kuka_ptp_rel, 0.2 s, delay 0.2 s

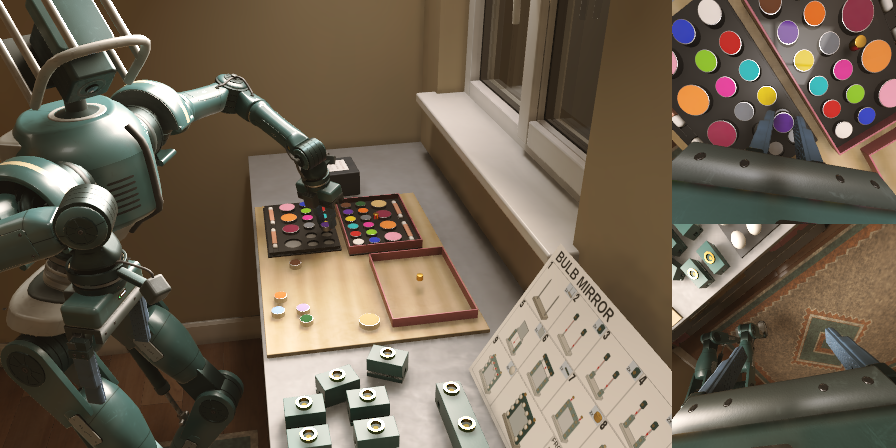R joints 25 101 -5 111 -73 105 -160, 321 -451 319, 0 0 -100, 0 -100 0, 110. L joints 56 81 -77 114 -118 77 -77, 377 430 60, 10 22 -97, 90 -43 -1, 28. Torso joints 371. Base. Camera 754 -1053 878, -20 86 -48, 98 21 -3

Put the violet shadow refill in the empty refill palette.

R: PTP_REL {A1 0.13, A2 0.01, A3 -0.14, A4 0.00, A5 0.00, A6 -0.01, A7 -0.03}
L: PTP_REL {A1 -0.71, A2 -0.25, A3 -0.39, A4 -0.48, A5 -0.65, A6 -0.94, A7 0.22}
L: GRIP(24.8)
